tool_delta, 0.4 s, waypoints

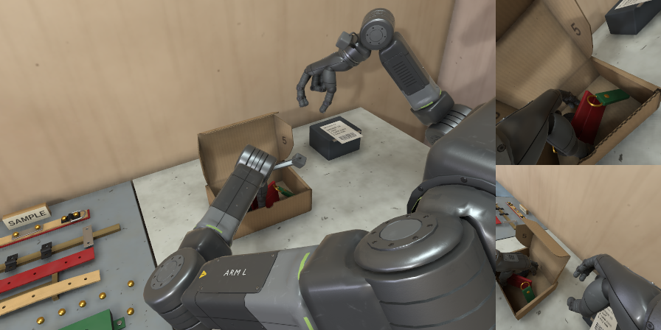R 125 413 816, -22 96 -16, -73 -5 68, 40, tips 15 19 124, 24 74 126, 6 74 125, -10 40 66, -21 39 60. L -35 624 703, 0 100 0, 23 0 -97, 84, tips 15 2 124, 24 -96 126, 6 -98 125, -10 -40 66, -22 -39 59. Base. Camera 658, -6 58 81, 100 10 0

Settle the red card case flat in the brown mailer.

R500500501500500500501t500499500i500500500m500500500r500500500l500500500 L500500497500500500499t500500500i500500500m500501500r500500500l500500500 B500500500
